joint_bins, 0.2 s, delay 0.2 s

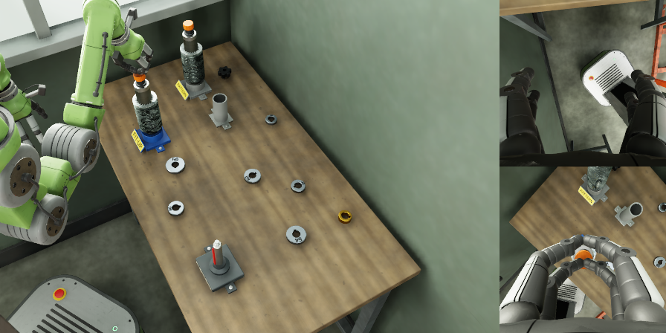R joints -14 5 78 50 125 141 -145, 594 -64 1060, 39 9 -92, 25 -97 1, 0, tips 19 -5 146, 18 7 146, -18 7 144, -18 -5 144. L joints -1 -55 83 90 72 -147 116, 359 141 899, 9 -21 -97, -65 -76 10, 126, tips 18 74 147, 18 -74 147, -18 -74 147, -18 74 147. Torso joints 676. Camera -156 -838 1934, 54 31 -79, 50 -87 0

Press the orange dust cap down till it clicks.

128 128 132 126 125 131 126 1 128 128 128 128 128 128 128 128 128 128 127 128 128 127 128 130 128 128 128 255 128 128 128 128 128 128 128 128 128 128 128 128 128
